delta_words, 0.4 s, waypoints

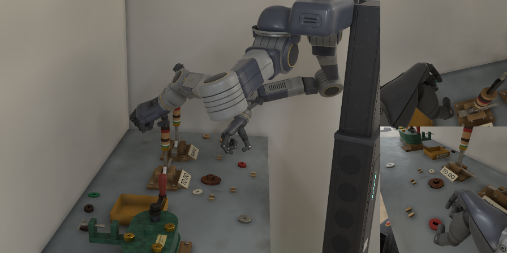R 182 739 1739, 22 86 -45, -89 0 -45, 24, tips 16 20 106, 16 74 108, 7 43 74, -10 40 66, -21 39 60. L -115 550 1503, 2 87 50, 100 0 -3, 24, tips 17 -20 106, 17 -74 108, 7 -44 74, -10 -40 66, -22 -39 60. Base. Camera 782, 0 34 94, 100 -1 0

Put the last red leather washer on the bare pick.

R right 9 down 13 away 3 ccw 2t500500500i500500500m500500500r500500499l500500500 L left 33 down 9 near 85 ccw 7 open 1t500500500i500500500m500500500r500500500l500500500
